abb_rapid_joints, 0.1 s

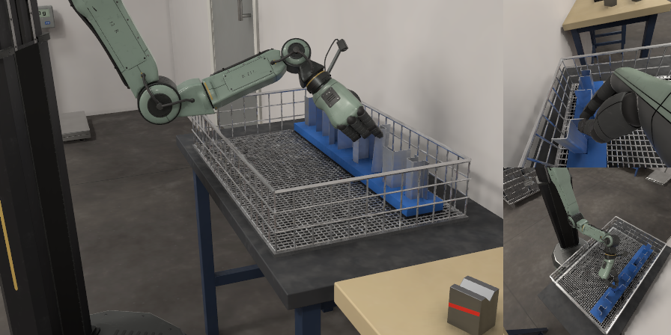R joints -20 17 93 -33 -75 111, 728 126 152, 62 32 -72, 28 -94 -18, 0, tips 19 49 148, 23 65 150, 8 54 76, -13 51 68. Torso joints 649. Base. Camera 709 -1371 644, -17 92 -36, 98 17 -4
MoveAbsJ [-20.1,16.6,93.3,-32.7,-75.2,110.7], vmax, fine, tool0;
g_MoveTo 0.0;
Set_thumb [19.3,49.0,147.8];
Set_index [22.8,64.6,149.6];
Set_middle [7.9,54.1,75.9];
Set_ring [-13.5,51.5,67.9];
Set_torso [649.3];
Set_base [0.0,0.0,0.0];

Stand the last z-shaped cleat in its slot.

MoveAbsJ [-20.0,16.4,93.0,-32.7,-74.7,111.0], vmax, fine, tool0;
g_MoveTo 0.1;
Set_thumb [23.3,65.0,141.8];
Set_index [25.0,49.9,143.5];
Set_middle [7.9,53.6,76.5];
Set_ring [-13.5,51.5,66.9];
Set_base [0.2,0.0,0.0];
